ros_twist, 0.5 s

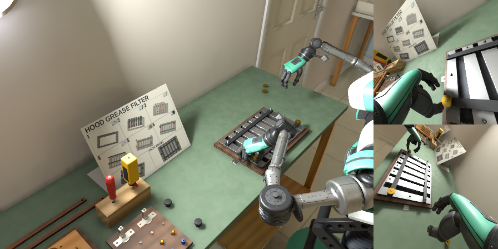R 470 -402 152, 0 -1 -100, 63 78 -1, 37, tips 15 21 124, 24 73 126, 7 73 125, -10 40 66, -21 39 60. L 473 90 54, 1 0 -100, -96 -27 -1, 37, tips 13 -19 124, 24 -71 126, 7 -71 125, -10 -40 66, -21 -39 60. Base. Camera 227 1053 991, 39 -68 -62, -87 -50 1

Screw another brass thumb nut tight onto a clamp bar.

right_twist: {linear: {x: 0.000, y: 0.000, z: 0.000}, angular: {x: 0.00, y: 0.00, z: 0.00}}
right_gripper: {position: 0.037}
right_thumb: {thumb_x: 0.000, thumb_y: 0.000, thumb_z: 0.000}
right_index: {index_x: 0.000, index_y: 0.000, index_z: 0.000}
right_middle: {middle_x: 0.000, middle_y: 0.000, middle_z: 0.000}
right_ring: {ring_x: 0.000, ring_y: 0.000, ring_z: 0.000}
right_little: {little_x: 0.000, little_y: 0.000, little_z: 0.000}
left_twist: {linear: {x: 0.030, y: -0.051, z: 0.000}, angular: {x: 0.00, y: 0.00, z: 0.00}}
left_gripper: {position: 0.033}
left_thumb: {thumb_x: 0.005, thumb_y: -0.004, thumb_z: 0.000}
left_index: {index_x: 0.000, index_y: 0.000, index_z: 0.000}
left_middle: {middle_x: 0.000, middle_y: 0.000, middle_z: 0.000}
left_ring: {ring_x: 0.000, ring_y: 0.000, ring_z: 0.000}
left_little: {little_x: 0.000, little_y: 0.000, little_z: 0.000}
cmd_vel: {linear: {x: 0.000, y: 0.000}, angular: {z: 0.000}}
